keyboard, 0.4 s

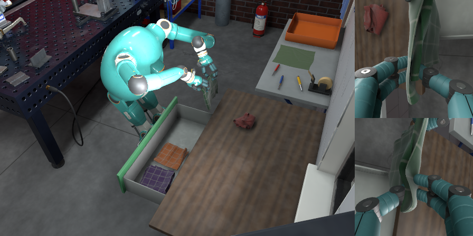R 116 1143 1400, 59 76 27, 80 -56 -19, 0, tips 0 -8 144, 12 7 145, -12 6 144. L 162 1141 1500, 35 82 -44, -73 54 42, 1, tips 0 8 143, 12 -10 145, -12 -10 145. Base. Camera 2078, -3 70 71, 100 4 0

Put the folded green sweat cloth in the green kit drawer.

R> a21 f7 s46 L> a21 f7 s45 x1
